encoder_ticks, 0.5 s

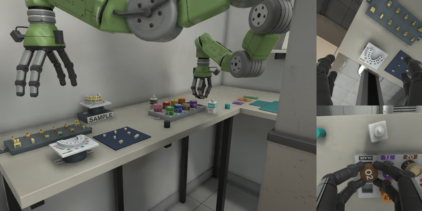R joints 26 -5 24 92 123 143 7, 416 -362 77, 1 -1 -100, 0 100 -1, 14, tips 18 -15 145, 18 15 145, -18 14 145, -18 -15 145. L joints 26 -34 90 59 115 154 -150, 402 351 208, -1 0 -100, 52 -85 0, 126, tips 18 74 147, 18 -74 147, -18 -74 147, -18 74 147. Torso joints 831. Base. Camera -185 546 304, 68 -68 -26, -71 -71 1
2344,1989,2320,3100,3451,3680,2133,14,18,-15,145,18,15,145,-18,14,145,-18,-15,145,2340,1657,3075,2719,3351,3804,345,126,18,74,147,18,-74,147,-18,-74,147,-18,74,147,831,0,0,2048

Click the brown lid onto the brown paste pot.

2171,1949,2329,3154,3411,3735,2263,0,18,-10,143,18,6,142,-18,6,142,-18,-6,142,2340,1657,3075,2720,3351,3804,345,126,18,74,147,18,-74,147,-18,-74,147,-18,74,147,831,0,0,2048
